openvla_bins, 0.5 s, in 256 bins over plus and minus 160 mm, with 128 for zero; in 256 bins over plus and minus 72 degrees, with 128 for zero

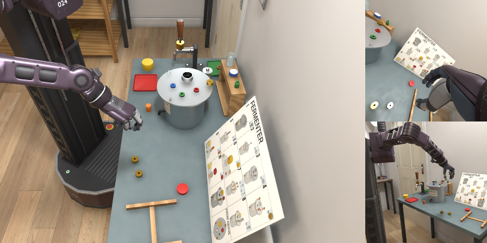R -161 10 878, -1 65 76, 99 13 -10, 34, tips 12 16 104, 20 63 105, 6 63 105, -8 34 55, -18 33 50. Base. Camera 1722, 1 -65 -76

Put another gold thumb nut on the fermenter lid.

128 153 158 128 128 128 110 128 128 128 128 128 128 128 128 128 128 128 128 128 128 128 128 128 128
